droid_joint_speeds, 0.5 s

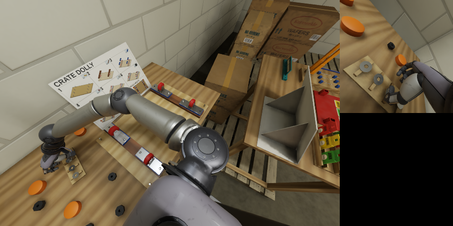R joints 89 8 72 67 -64 -40 -32, 527 154 34, 0 0 -100, 18 98 0, 20, tips 14 17 90, 14 62 91, 5 37 62, -8 34 56. Torso joints 735. Base. Head -54 57. Camera 92 -57 594, 31 -44 -84, -81 -58 0

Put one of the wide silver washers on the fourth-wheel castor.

[-0.01, 0.00, -0.01, 0.00, 0.00, 0.01, -0.01, 0.76, -0.002, 0.000, 0.000, 0.000, 0.000, 0.000, 0.000, 0.000, 0.000, 0.000, 0.000, 0.000, 0.000, 0.000, 0.000, 0.000, 0.00, 0.00]
